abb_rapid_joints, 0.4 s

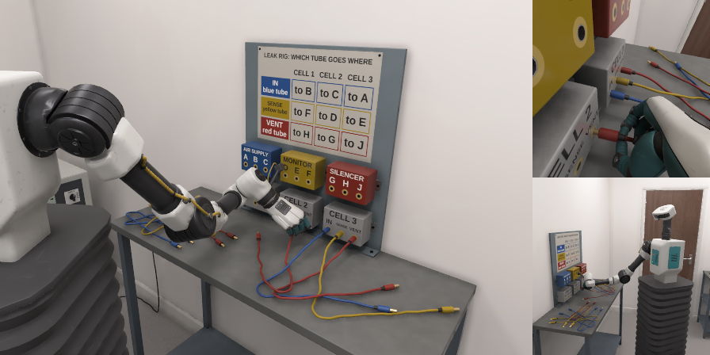R joints 27 21 56 -27 -81 134, 481 -566 41, 39 -30 -87, -63 -78 -2, 0, tips 16 39 106, 20 52 107, 6 44 64, -10 42 58, -21 41 52. Torso joints 442. Base. Camera -625 -531 636, 93 6 -36, 7 -100 1
MoveAbsJ [26.6,21.2,55.7,-26.7,-81.3,133.5], vmax, fine, tool0;
g_MoveTo 0.0;
Set_thumb [16.5,39.4,106.2];
Set_index [19.9,51.9,106.6];
Set_middle [6.2,43.7,63.9];
Set_ring [-10.2,41.8,58.1];
Set_little [-21.4,40.7,52.4];
Set_torso [441.8];
Set_base [0.0,0.0,0.0];

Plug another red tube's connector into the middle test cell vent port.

MoveAbsJ [26.8,21.3,55.5,-26.7,-81.1,133.3], vmax, fine, tool0;
g_MoveTo 11.4;
Set_thumb [18.0,29.0,106.6];
Set_index [17.8,65.3,107.8];
Set_middle [6.2,43.8,72.6];
Set_ring [-10.1,40.1,66.9];
Set_little [-21.1,38.9,59.2];
Set_base [0.2,0.0,0.0];
